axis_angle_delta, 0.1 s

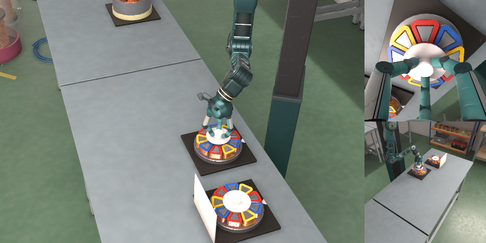R 108 245 88, 0 4 -100, -84 -54 -2, 28, tips 0 -22 152, 18 10 152, -21 12 152. Base. Camera -81 1564 1296, 18 -73 -66, -97 -24 0

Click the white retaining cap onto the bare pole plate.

position: 0.0 0.0 -0.6; gripper: 1.4; thumb: -0.1 3.0 -1.7; index: -3.6 -1.8 -2.6; middle: 3.7 -2.3 -2.8
base: 0.0 0.0 0.0
